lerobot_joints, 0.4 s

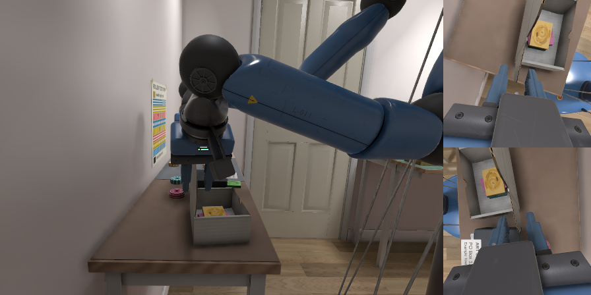R joints 1 35 61 33 -103 -98, 613 -106 936, -12 53 -84, 98 21 0, 30. L joints 6 15 93 33 -100 -72, 553 144 935, 14 -53 -84, -96 -26 0, 30. Torso joints 735. Base. Camera 485 569 1077, 6 -98 -17, -100 -6 4
{"right_j1.pos": 0.9, "right_j2.pos": 35.4, "right_j3.pos": 60.9, "right_j4.pos": 32.9, "right_j5.pos": -102.8, "right_j6.pos": -97.6, "right_grip.pos": 32, "left_j1.pos": 5.9, "left_j2.pos": 15.1, "left_j3.pos": 93.1, "left_j4.pos": 33.1, "left_j5.pos": -100.5, "left_j6.pos": -72.1, "left_grip.pos": 32, "t1.pos": 734.8, "forward.pos": 0.0, "left.pos": 0.0, "turn_left.pos": 0.0}

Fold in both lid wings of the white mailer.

{"right_j1.pos": 0.8, "right_j2.pos": 35.4, "right_j3.pos": 60.6, "right_j4.pos": 32.8, "right_j5.pos": -102.4, "right_j6.pos": -97.7, "right_grip.pos": 0, "left_j1.pos": 5.7, "left_j2.pos": 15.1, "left_j3.pos": 92.9, "left_j4.pos": 33.1, "left_j5.pos": -100.1, "left_j6.pos": -72.1, "left_grip.pos": 0, "t1.pos": 734.7, "forward.pos": -0.1, "left.pos": -0.1, "turn_left.pos": 0.0}
